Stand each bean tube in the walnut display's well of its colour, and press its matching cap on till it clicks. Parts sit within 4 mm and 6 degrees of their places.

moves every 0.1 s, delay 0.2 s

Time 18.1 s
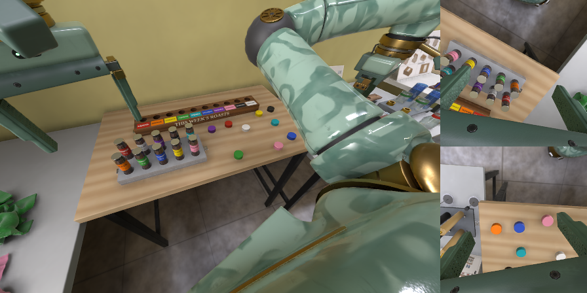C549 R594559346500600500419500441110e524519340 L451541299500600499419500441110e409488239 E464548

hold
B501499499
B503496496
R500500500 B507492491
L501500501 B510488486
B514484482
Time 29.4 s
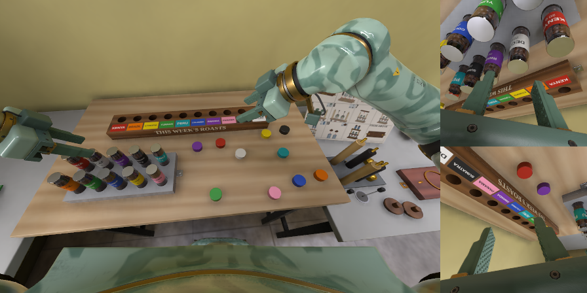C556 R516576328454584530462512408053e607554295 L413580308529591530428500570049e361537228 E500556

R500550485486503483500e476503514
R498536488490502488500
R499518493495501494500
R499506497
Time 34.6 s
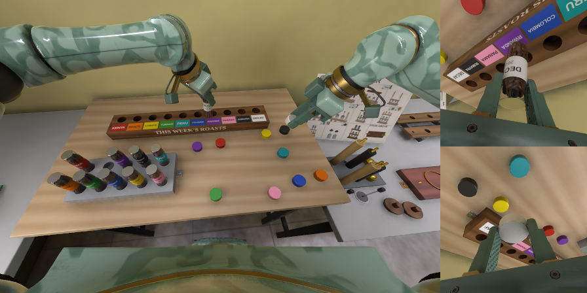C556 R553580330466593515458500409036e625546276 L497582356529591529429500570029e418529309 E500556

L554501518
L554501518
L552501517
L543502514
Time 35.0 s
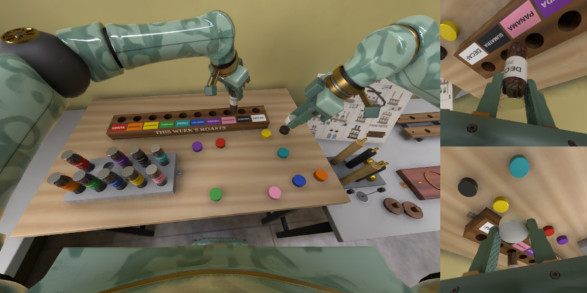C556 R553579330466593515458500409036e625546277 L520583364529591529429500570029e444531312 E500556

L530503510
L515502505
L504500502
hold
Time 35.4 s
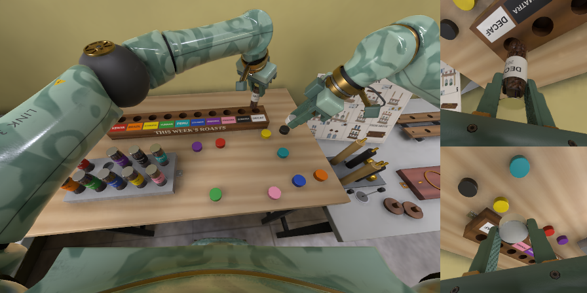C556 R553579330466593515458500409036e625546277 L537584368529591529429500570029e462534309 E500556

hold
L499500500
hold
hold
hold
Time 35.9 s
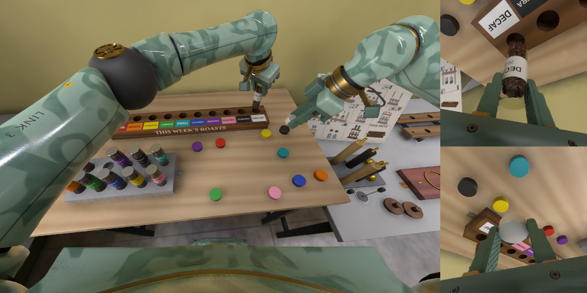C556 R553579330466593515458500409036e625546276 L537584369529591530429500570029e462534309 E500556

hold
L502506498
L505512497
L505515498
L502515500
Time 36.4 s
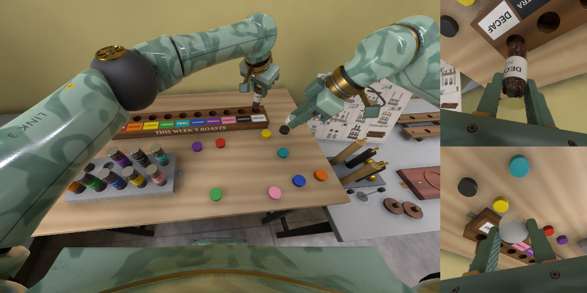C556 R553579330466593515458500409036e625546277 L538587368529591530429500570029e463535309 E500556

L500514500
L500513499e500504500
L500511499
L500509499500500500520
